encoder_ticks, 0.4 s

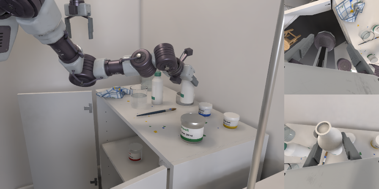R joints 47 -9 77 106 -7 -78 -57, 557 -543 935, 77 -31 -56, -37 -93 0, 53. L joints 119 -8 -111 60 -84 36 155, 557 -31 1112, 0 0 -100, 0 -100 0, 104. Torso joints 745. Camera -360 -640 1176, 90 30 -31, 32 -95 0
2579,1943,2929,3257,1968,1159,1397,53,3399,1962,790,2735,1094,2462,3809,104,745

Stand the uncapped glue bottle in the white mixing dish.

2633,2016,2867,3062,1938,1149,1385,44,3399,1965,792,2740,1094,2459,3811,104,745
